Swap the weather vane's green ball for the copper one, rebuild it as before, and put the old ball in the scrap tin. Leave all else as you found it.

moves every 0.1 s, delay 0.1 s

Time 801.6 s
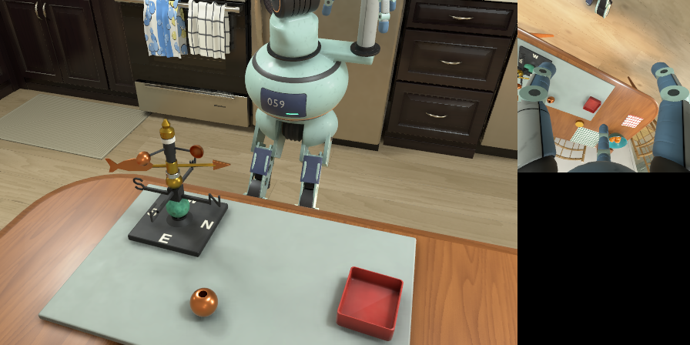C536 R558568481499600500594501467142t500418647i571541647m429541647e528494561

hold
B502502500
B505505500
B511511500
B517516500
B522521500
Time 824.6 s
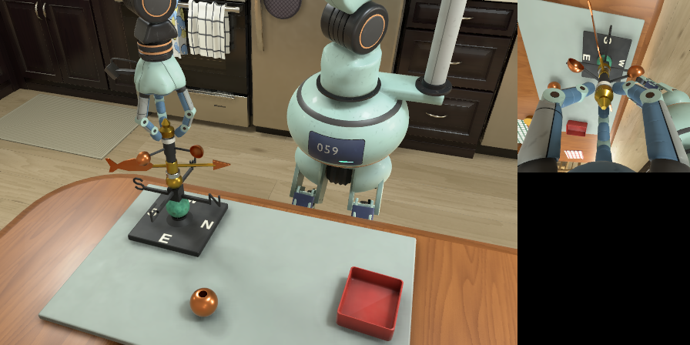C536 R458612442500600500568500573031t500476646i520512647m479512647e522507483

hold
R500500500500500500500
hold
Rt500505500i495497500m504498500
R500500500500498500500
R500500500500495500500t500505500i495497500m504498500
R500500500500494500500t500505500i500500499m505498500
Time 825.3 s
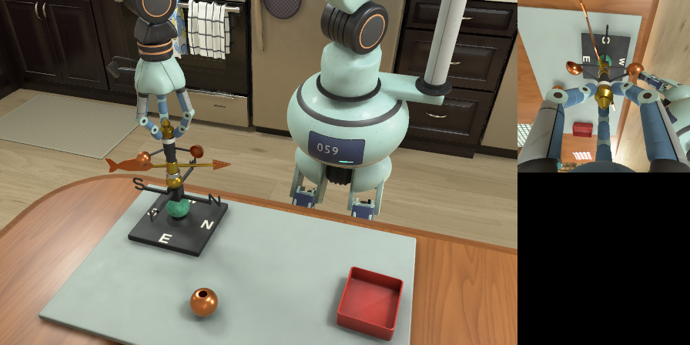C536 R458612442500600500569500572025t500480647i518510647m482510647e522507483

R500500500500491500500t500503498i494496497m505498498
R500500500500475500500t500509496i487492493m511494494
R500500500500456500500t500510495i484490492m514492492
R500500500500447500500i486491493
R501499500500447500500t500512495i485490492m515492492
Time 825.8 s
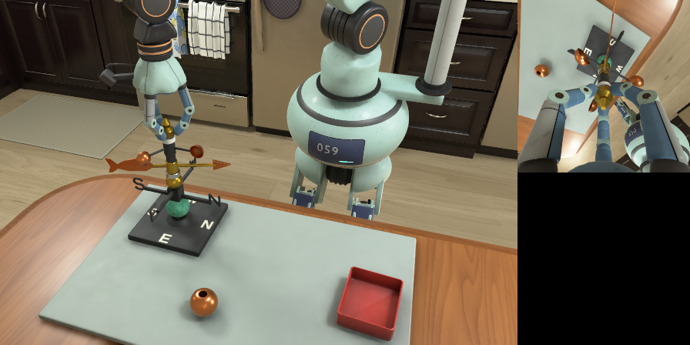C536 R458612442500600500526500597022t500482646i516510646m483509646e522507483

R501499500500446500500t500513494i483489491m517492491
R501500500500445501500t500515492i481489489m519491489
R501499500500446501500t500514493
R501499500500446500500
R500499501500446500500
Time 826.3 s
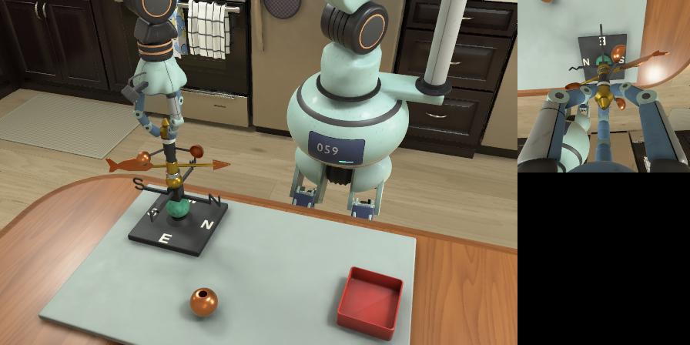C536 R459612442500600500431500572021t500482646i516510646m484509646e522507483

R500499501500446500500
R500499501500446501500
R500499501500447501500
R500499501501446500500
R500499501501446500500
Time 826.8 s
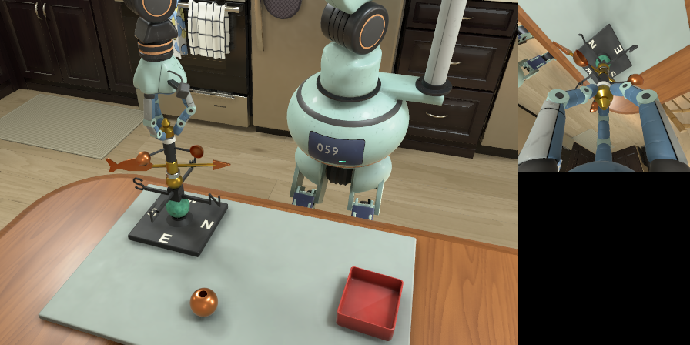C536 R459612442500600500402500479021t500482646i516510646m484509646e522507483

R500499501500446500500
R500499501500445501500
R499499500500445501500
R499499500500446500500
R499499500500447500500
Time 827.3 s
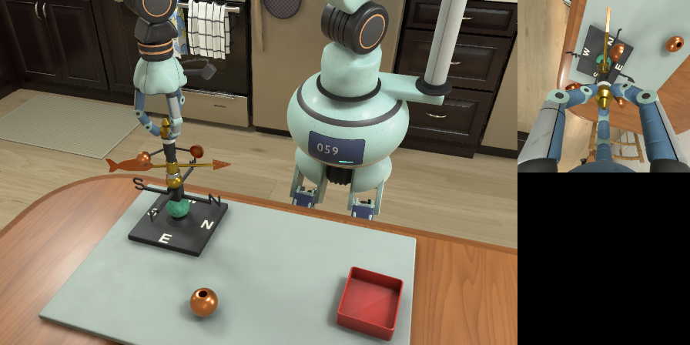C536 R459612442500600500468500405021t500482646i516509646m484509646e522507483

R499499500500446501500
R499499500500446501500
R499499500500446501500
R499499500500447501500
R500499500500446501500
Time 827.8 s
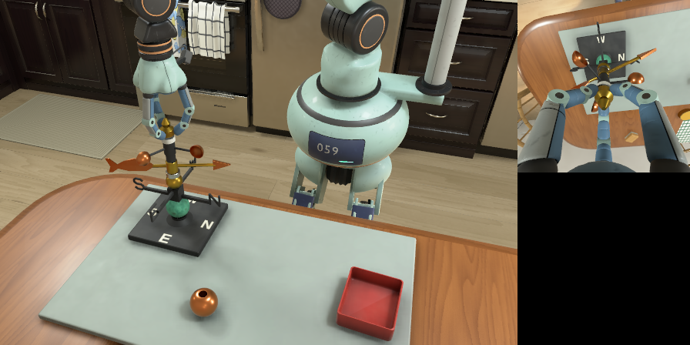C536 R459612442500600500564500423021t500482646i516510646m484509646e522507483

R500499499501446500500
R500499499501446500500
R500499499500445501500
R500499499499450501500
R500499500500469500500
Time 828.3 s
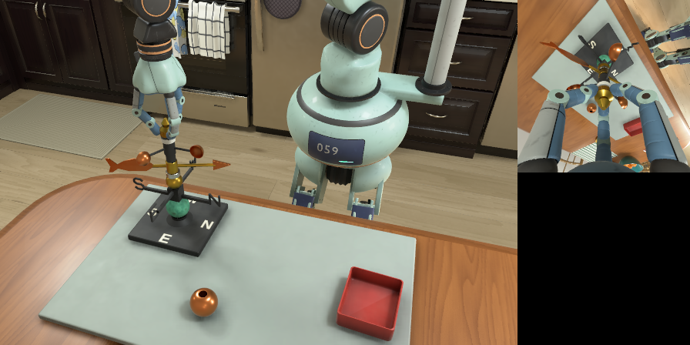C536 R458612442500600500599500515021t500482646i516510646m484509646e522507483

R500499500500489500500
Rt500512495i485490492m516492491
Rt500509496i487492494m514493493
R500499499500501500500t500508497i490493495m511494495
R500500500500503500500t500503499i496498499m504498499
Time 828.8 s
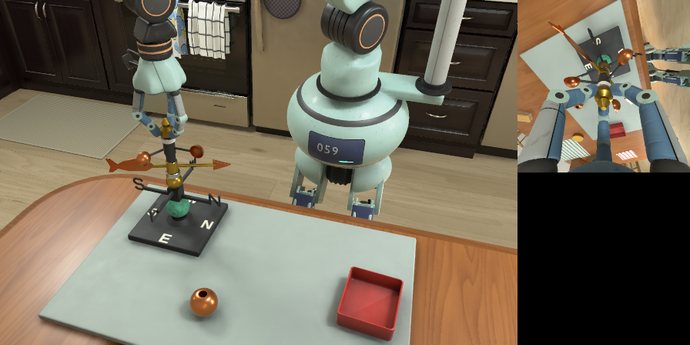C536 R458612442500600500595500533022t500482646i516510647m483509646e522507483

R500500500500504500500t500499500i500501500m499500500
R500500500500505500500t500497500i502502500m497501500
R500500500500509500500t500497499i503502499m497502499
R500500500500526500500
R500500500500544499500m499501500
